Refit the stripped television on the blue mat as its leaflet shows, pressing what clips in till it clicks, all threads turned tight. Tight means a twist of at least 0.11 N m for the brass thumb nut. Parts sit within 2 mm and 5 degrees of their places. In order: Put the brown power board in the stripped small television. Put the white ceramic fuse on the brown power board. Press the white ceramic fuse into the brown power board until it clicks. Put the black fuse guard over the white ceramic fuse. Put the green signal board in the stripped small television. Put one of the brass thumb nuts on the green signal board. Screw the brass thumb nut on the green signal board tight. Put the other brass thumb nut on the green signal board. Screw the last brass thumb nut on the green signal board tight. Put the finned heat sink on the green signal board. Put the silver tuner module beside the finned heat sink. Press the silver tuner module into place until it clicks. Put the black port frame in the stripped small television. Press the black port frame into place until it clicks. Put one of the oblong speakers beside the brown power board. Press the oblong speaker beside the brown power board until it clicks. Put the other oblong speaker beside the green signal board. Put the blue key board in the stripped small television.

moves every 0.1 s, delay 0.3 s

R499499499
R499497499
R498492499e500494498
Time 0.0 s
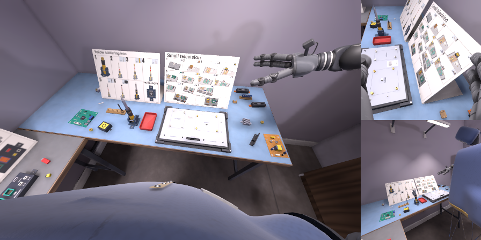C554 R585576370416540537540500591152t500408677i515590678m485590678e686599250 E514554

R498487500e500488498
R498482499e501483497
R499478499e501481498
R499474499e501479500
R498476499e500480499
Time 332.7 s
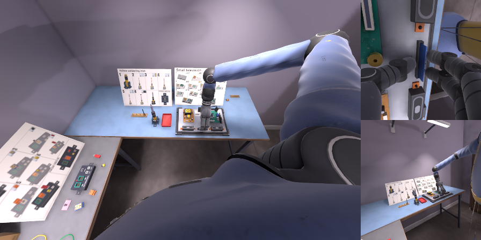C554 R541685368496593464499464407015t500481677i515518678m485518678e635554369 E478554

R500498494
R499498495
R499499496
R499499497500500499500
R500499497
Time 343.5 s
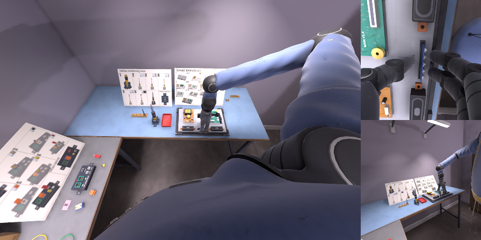C554 R540685366501600500498500400025t500475677i515523678m485523679e636553369 E478554

R500498503
R500498502
R499499501
R499499500
hold
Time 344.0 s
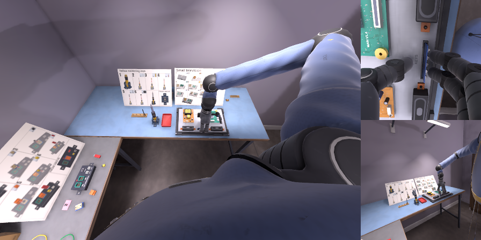C554 R541685368501600500498500400025t500476677i515523678m485523679e636553369 E478554

hold
R499499495
R499500491
R500500489
R500499490
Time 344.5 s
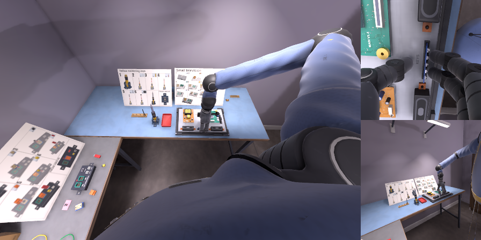C554 R540685368501600500498500400025t500476677i515523678m485523679e636553369 E478554

R499498493
R499499495
R499499496
hold
hold
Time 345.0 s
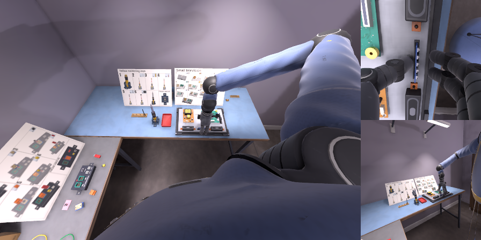C554 R540685364501600500498500400025t500476677i515523678m485523679e636554369 E478554

R500499498
hold
hold
hold
R499499500t500492500i500508500m500508500
R499499502t500487500i500513500m500513500
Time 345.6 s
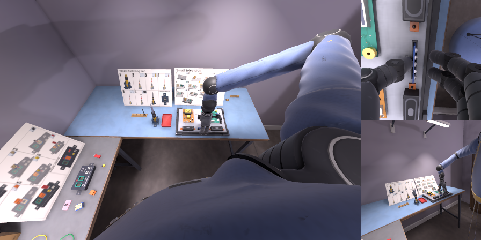C554 R540686363501600500498500400025t500476677i515523678m485523679e636554369 E478554

R499499503
R500497504
R500490502
R500481500e504489498
R499473499
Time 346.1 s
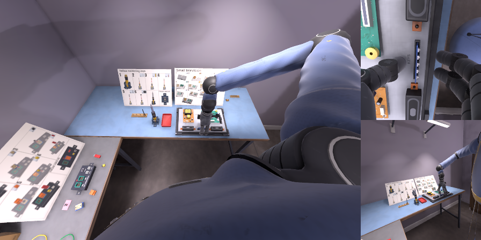C554 R540686364501600500498500400048t500464677i515534678m485534679e636554369 E478554

R499466499
R499457499500500499500
R499451499e507478493
R499453499e508479492
R499461499e506483493
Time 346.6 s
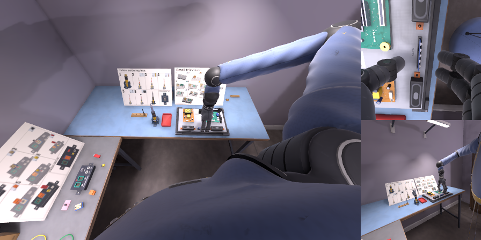C554 R541671365501600500498500400050t500463677i515535678m485536679e639547367 E478554

R499478499
R499493500
hold
hold
hold
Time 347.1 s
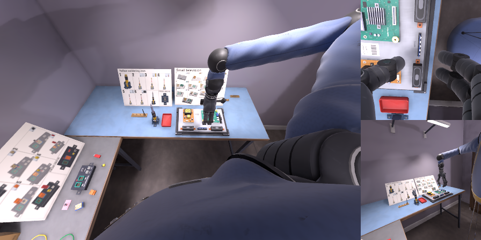C554 R540653365501600500498500400050t500463677i515535678m485536679e642537364 E478554

R499498498
hold
hold
hold
hold
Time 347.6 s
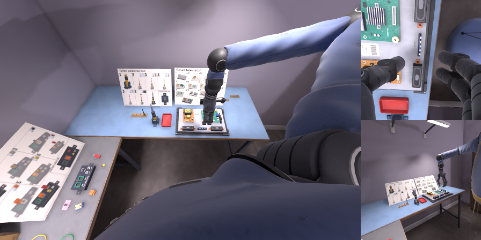C554 R540653365501600500498500400050t500463677i515535678m485536679e641537364 E478554

hold
hold
hold
hold
hold
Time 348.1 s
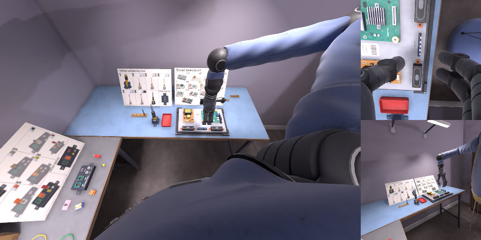C554 R540653365501600500498500400050t500463677i515535678m485536679e641537364 E478554

hold
hold
hold
hold
hold
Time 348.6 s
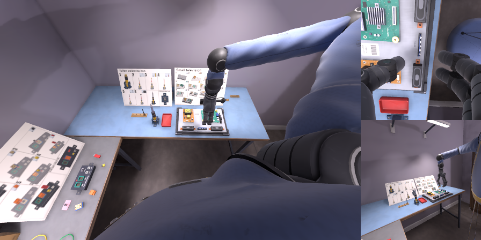C554 R540653365501600500498500400050t500463677i515535678m485536679e641537364 E478554

done
